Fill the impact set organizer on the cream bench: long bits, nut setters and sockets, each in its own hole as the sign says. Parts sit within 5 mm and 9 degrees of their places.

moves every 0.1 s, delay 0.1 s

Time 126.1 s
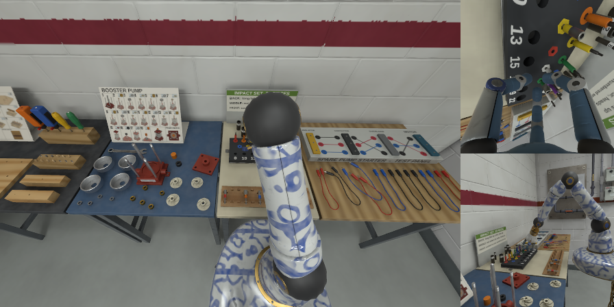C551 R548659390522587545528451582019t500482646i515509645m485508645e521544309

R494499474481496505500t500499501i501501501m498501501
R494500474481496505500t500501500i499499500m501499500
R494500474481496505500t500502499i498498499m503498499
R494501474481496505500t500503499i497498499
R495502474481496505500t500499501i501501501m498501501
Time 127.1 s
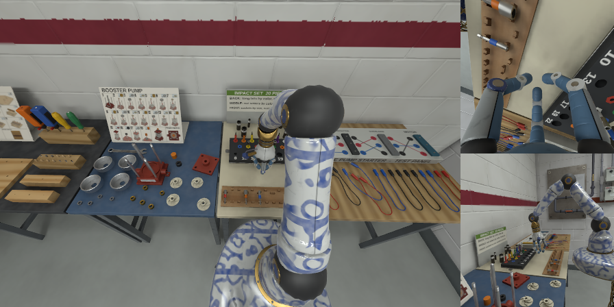C551 R542660359504598481516518597020t500482647i515509646m484509646e538543311

R495505474482496504500
R494505474482496504500
R494506475482496504500
R495508476482496504500
R496508480485497504500
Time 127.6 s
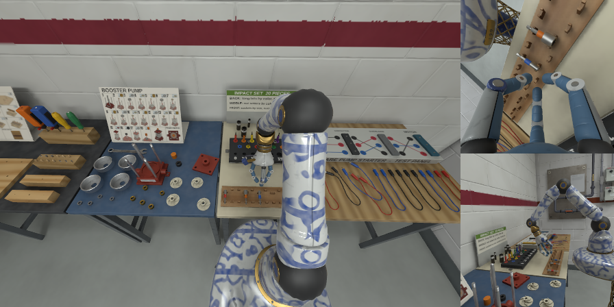C551 R538663345499587450507550586020t500482647i516509646m484509646e539549318

R497508485488498503500
R499505492
R500502498498499500500
hold
hold
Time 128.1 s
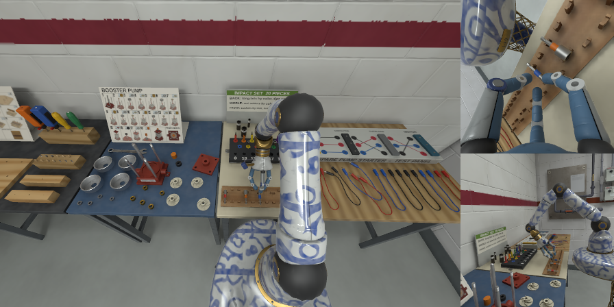C551 R537665339498578438502562578020t500482647i516509646m484509646e539554324

R500499500
hold
hold
hold
R501504494
R501508488
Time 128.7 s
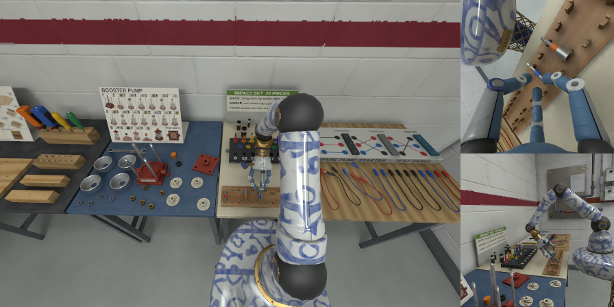C551 R537665339498579438502562579020t500482647i516509646m484509646e539554324

R500511487
R500513489
R500513492
R500510495
R500505498
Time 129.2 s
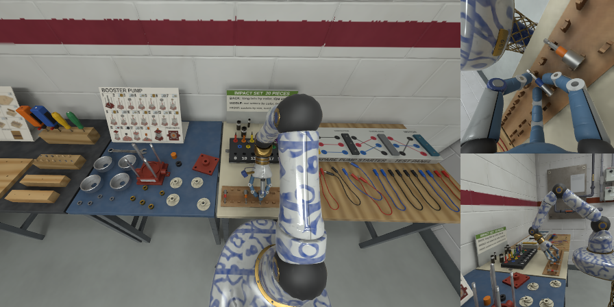C551 R537672333498578438502562578020t500482647i516509646m484509646e539555325

hold
R500500500
Rt500505500i497498500m504498500
hold
Rt500505500i497498500m504498500
Rt500505500i496498500m504498500
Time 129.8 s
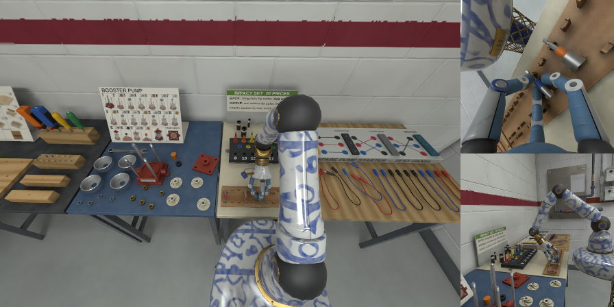C551 R537672333498579438502562578013t500487647i513508647m487507647e539556325

Rt500500499i496498500m501500500
Rt500503498i497498498m504498498
Ri496498497m505497497
hold
hold
Rm504499498
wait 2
R500492502502501500500
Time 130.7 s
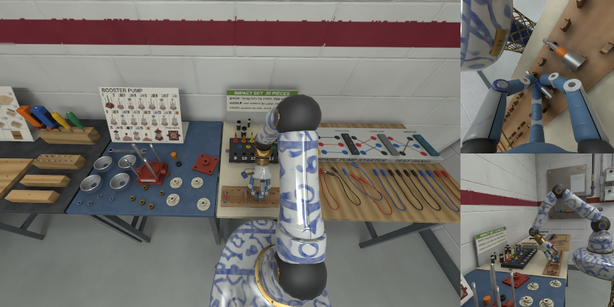C551 R537672333498579438502562578010t500488646i512507646m488506646e539556325

R499485505504501501500
R496483514510502501500t500501500i496499499m505499498
R493485523515502501500
R491488528517503501500
R491490530518504501500i496499498
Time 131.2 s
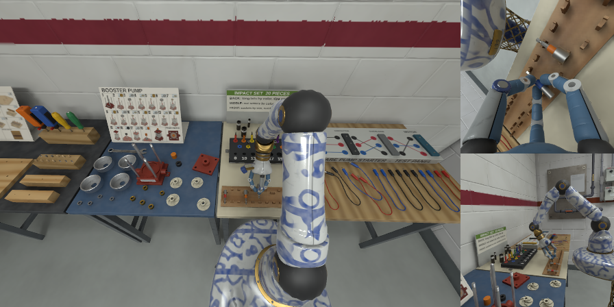C551 R535666339496586450503550586010t500488646i512507646m488507646e540549319

R492491531519504501500
R491492530519504500500
R490493530518504499500
R490494531518504499500
R491494531519504499500
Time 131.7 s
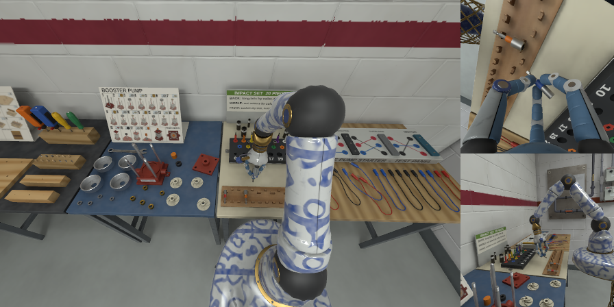C551 R530662357493598482510519598010t500488646i512507646m488507646e538543311

R491494530519504498500i495500498
R491495530518505497500
R490496530518505497500
R491497530519504496500
R491497530519504496500
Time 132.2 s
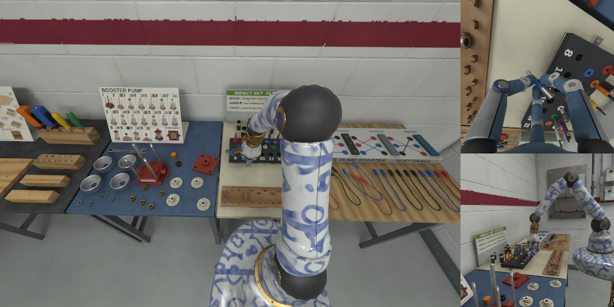C551 R526660374498599515518485597010t500488646i512507646m488507646e533540307

R490498530518505496500
R490499530518505495500
R490499530518504494500
R490500529518504493500m505499498
R490502529518504493500
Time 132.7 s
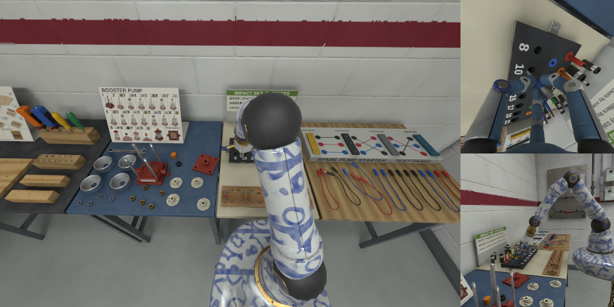C551 R521658392509588546523453585010t500489646i512507646m488507646e517544306

R490504528517503493500
R493508520513502494500
R496511512509501496500
R499508505506501497500
hold
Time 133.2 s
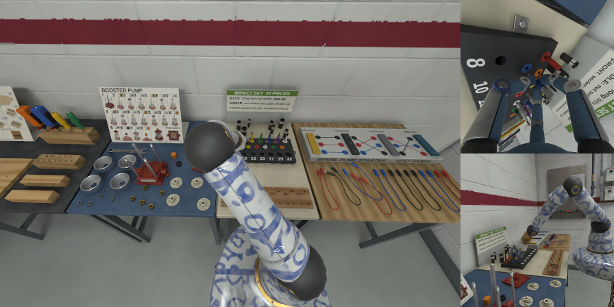C551 R517661405519573566521431570010t500489646i512507646m488507646e492559306

Rt500499500
R501500500500500500500
hold
Rt500502499i497498498m504498498
hold
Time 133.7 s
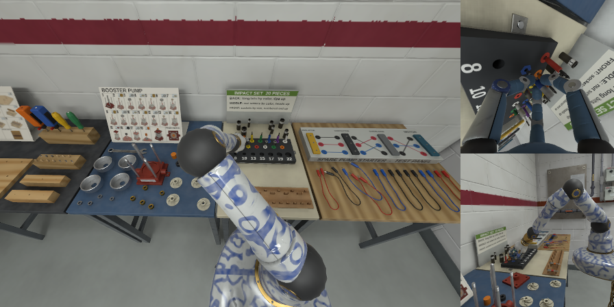C551 R517662405521571568520429568011t500488646i512507646m488507646e489561305

hold
R501503499505500497500
R501505499509500494500
R499504499507500495500
R500503500503500498500
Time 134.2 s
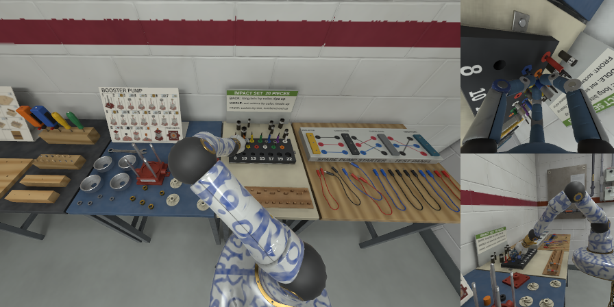C551 R518663405524564573516424562010t500488646i512506646m488506646e481569302

R501504500
R500505500i496500499
hold
hold
hold
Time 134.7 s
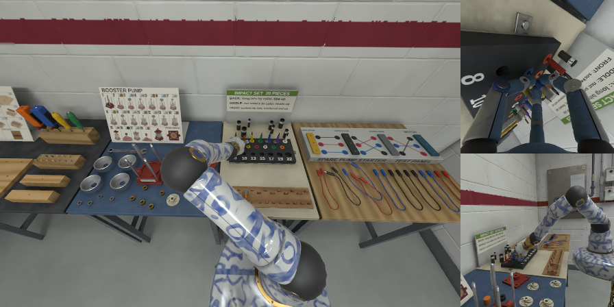C551 R518665405525563574515423561010t500488646i512507646m488506646e479571302

R500500499
hold
Rm504499498
hold
hold
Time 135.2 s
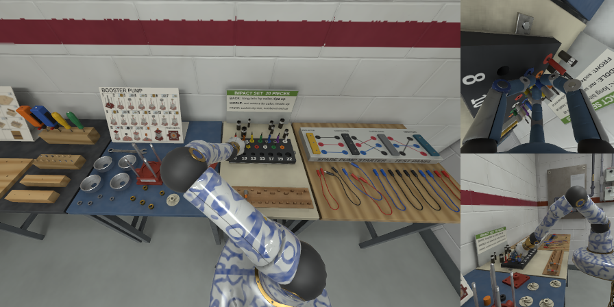C551 R518665405525563574515423561010t500488646i512507646m488506646e479571302

R501501501
R501502501
R500503500
R500503500i497499499m503500499
R500502500t500501500i499500500m501500500
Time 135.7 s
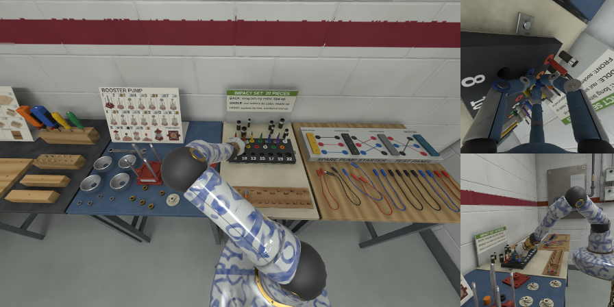C551 R518666405525563574515423561010t500488646i512507646m488506646e479572302

R500501500t500499500i501500500m499500500
Rt500498500i501501500m499501500
Rt500497500i502501500m498501500
Rt500497500i502502500m498502500
Ri502501500m498501500
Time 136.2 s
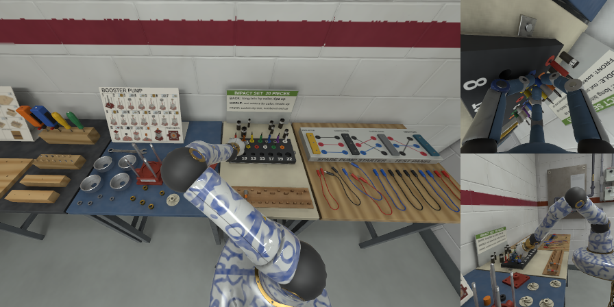C551 R518667405525563574515423561014t500486646i514508646m486507646e479572302

R500499499t500497500i501501500m499501500
R499490494m499501500
R498482489498500501500t500497500
R499482483491499502500t500498501i501500500m499501500
R501488479485498502500t500496501i503502500m497502500
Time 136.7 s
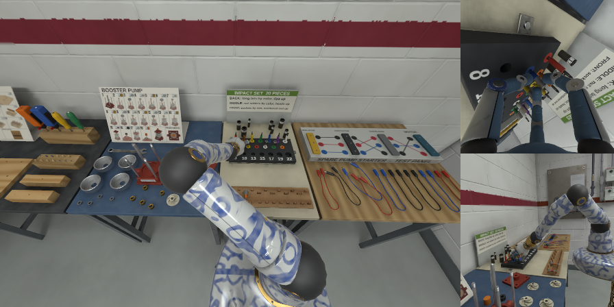C551 R517663403524564573516423562019t500483646i515509646m485508646e480568300

R503492477482498503500t500495500i505503500m495503500
R503495475481498503500t500496500
R503496475481497503500
R503497475481497504500
R504498475481498504500
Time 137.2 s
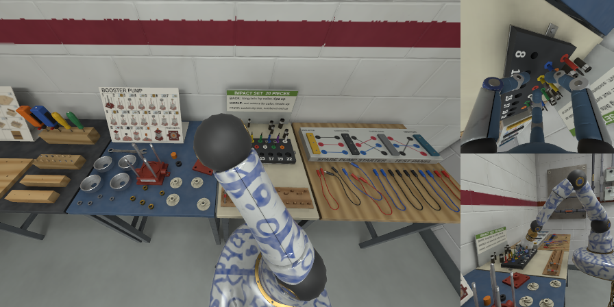C551 R518659388517586548516449585030t500477646i520512646m480511646e508545301

R504498475480498503500
R503499475480498503500
R503501474480498504500
R503501474481497504500
R503502475481497504500
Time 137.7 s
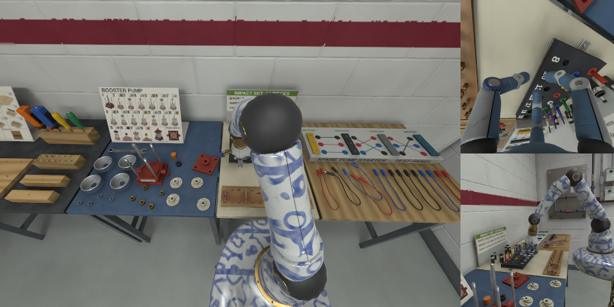C551 R519659374511598519515479597031t500477646i520512646m479511646e520541304

R503502475480498504500
R503503475480498504500
R503504475481498504500
R504504475481498503500
R503504475480498503500
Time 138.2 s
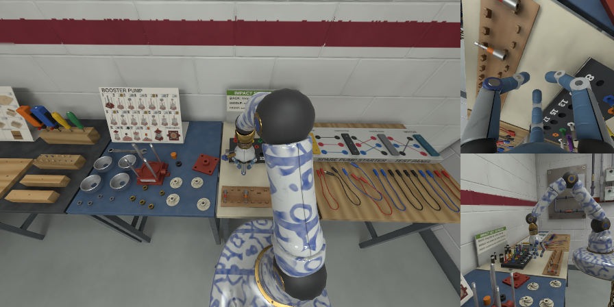C551 R520660360503599486510514598031t500477646i520512646m479511646e526543309

R503505475480498504500
R503506475481498504500
R503507476482498503500
R501508481485498502500
R500508486488498502500
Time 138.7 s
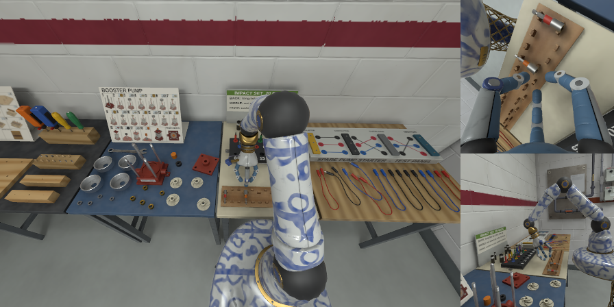C551 R522663344498587450504550586031t500477646i520512646m479511646e528551319

R500504492493499501500
hold
hold
hold
hold
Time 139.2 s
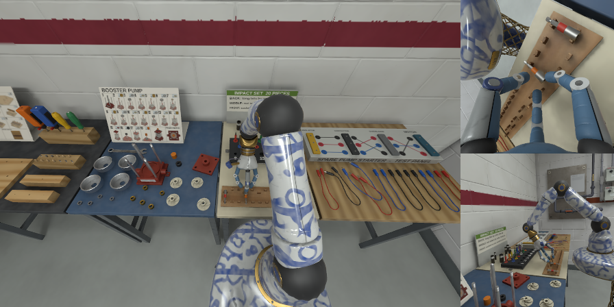C551 R522664341498582443502557582031t500477646i520512646m479511646e528553321

R501504494
R501509488
R500512487
R499513490
R500512493
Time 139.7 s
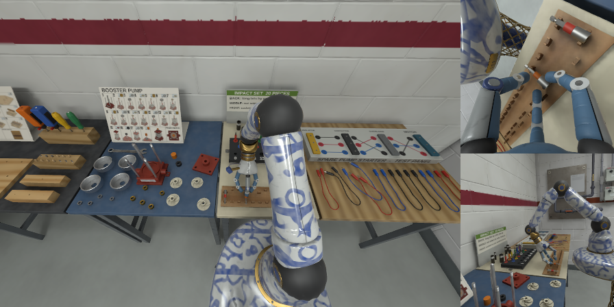C551 R522669337498582443502557582031t500477646i520512646m479511646e528553321

R500510496
R500506498
hold
Ri500502501
Rt500502500i498501501m502502501
Rt500504500i496500501m504500501
Rt500504500i495499500
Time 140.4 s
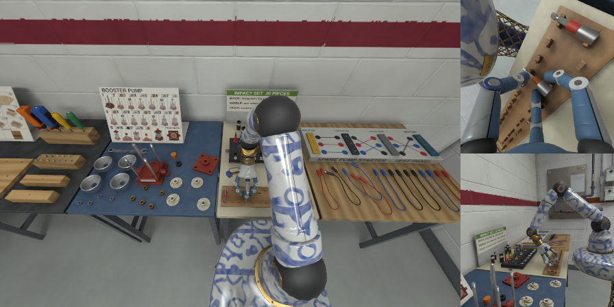C551 R522672335498582443502557582028t500478646i520510647m480509646e527555323

Rt500504500i495498500m505499500
Rt500504500i495498500m506499500
Rt500504500i499500500m503500500
Rt500501500i497499499m502500499
Rt500503498i493497496m506497496
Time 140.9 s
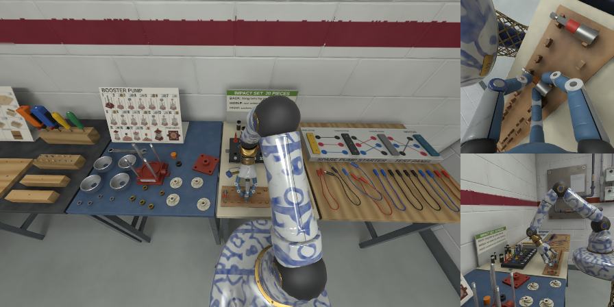C551 R522672335498582443502557582020t500483647i516509648m484508648e527555323

Rt500503498i491496496m508497496
hold
hold
R502491502502501500500i493498497
R505483506505502500500
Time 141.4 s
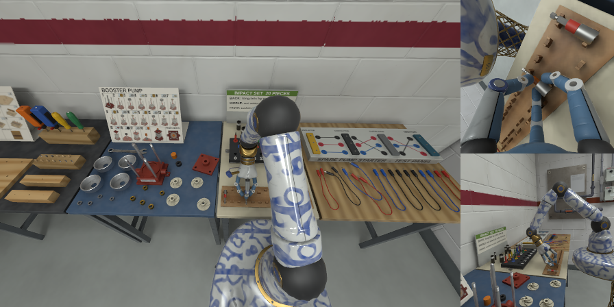C551 R522672335498582443502557582017t500485645i515507647m484507646e527555323

R513482514510504499500i493498497
R520485523514506498500
R524487528517508498500
R524489530518508498500
R524491530517508497500
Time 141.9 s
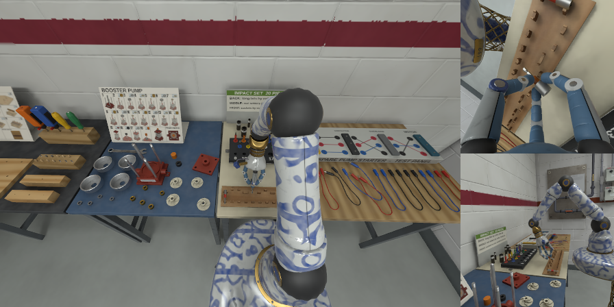C551 R531664347495593464513536592016t500486645i515507647m484507646e532546314

R524492530517508496500
R524492529517508495500
R524493528518508494500
R523494529518509494500
R523494529517509494500
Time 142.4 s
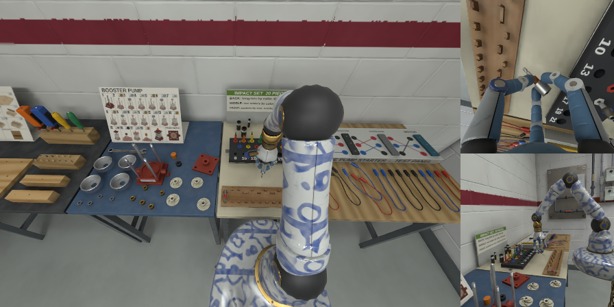C551 R545660365502600499531500595016t500486645i515507647m484507646e536541307

R523494529516508494500
R522495529517508493500
R522496529517508492500
R521497528517508492500
R521498528516508492500i492499497
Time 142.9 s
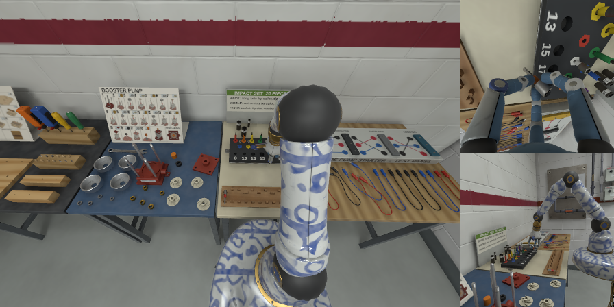C551 R557658380515596525542471586016t500486645i516507647m484507646e534541307

R521498528516508491500
R521499528516508491500
R521500527516507491500
R521501527516507490500
R519503526516507490500
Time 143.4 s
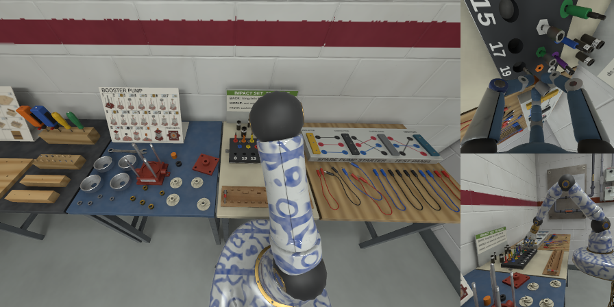C551 R570657396534581547546442567016t500486645i515507647m484507646e524547313

R513508520513505491500
R508511512509503494500
R503508505
hold
R500501500501500499500
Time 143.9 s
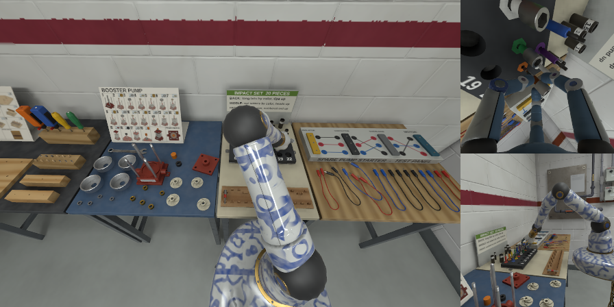C551 R575660403545569557543427553016t500486645i515507647m484507646e511559321

hold
Rm507499497
hold
hold
R500501499501500498500
R501503499502500497500
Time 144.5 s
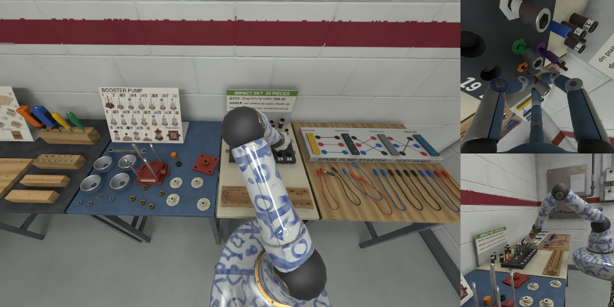C551 R575660403546568558542426553016t500486645i515507647m484507646e510560321

R500503499
R501503500
R500503500
R500504500
R500503500
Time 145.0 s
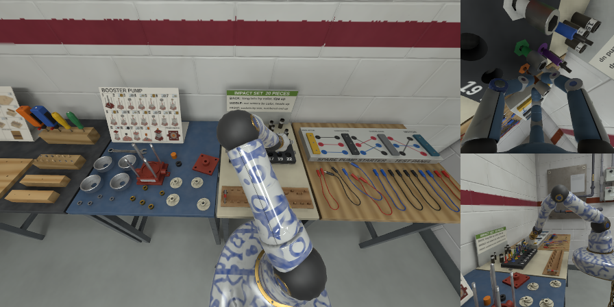C551 R576662403548566559541425552016t500486645i515507647m484507646e508563322

R500501500
hold
hold
hold
R500504500m508500498
R500508500
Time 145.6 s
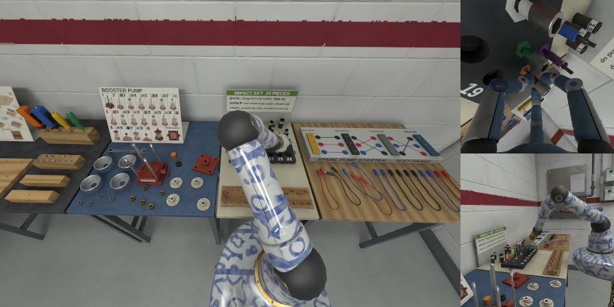C551 R576663403547566559541425552016t500486645i515507647m484507646e507564323

R501509500
R501507500i493498497m507498497
R500505500t500498500i496499498m504499498
Rt500495501i500502499m500502499
Rt500492502i504504500m497504500
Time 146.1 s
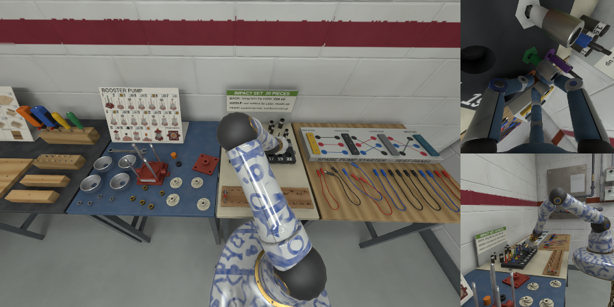C551 R576667403548566559541425552017t500485645i516507646m484507646e507566325

R500500499i504505500m496504500
Rt500494501m497504500
Rt500494501m498502500
R500499499t500493502
R496491495t500493502
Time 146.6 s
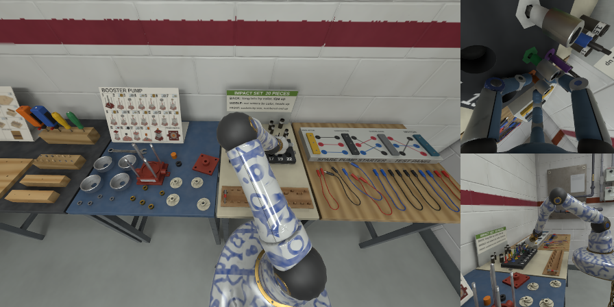C551 R576666403547566559541424551027t500481645i520512646m480512646e507566325

R492482490498499500500t500493502
R484481485493497502500t500498501
R476488480487496505500t500503500i498499500m502499500
R472493478484495506500t500504499i498498499m502498499
R470495477483494506500t500506498i494496498m506496498
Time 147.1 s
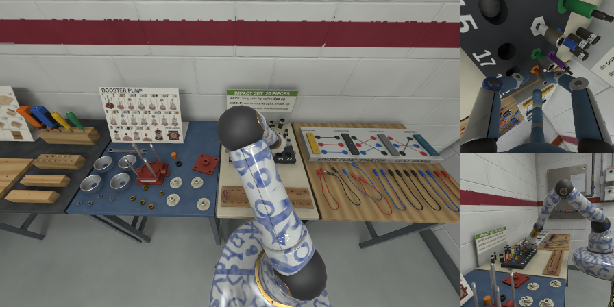C551 R567660396542575552541434562030t500476647i519511646m481511646e508556316

R470497477482494506500t500501499i500499500m500499500
R470498477482494507500t500503499i497498499m503498499
R470499477482494507500t500500501i501501501m499501501
R470499477483494507500t500501500i498499500m502499500
R470500478483494507500t500503499i496498499m504498499
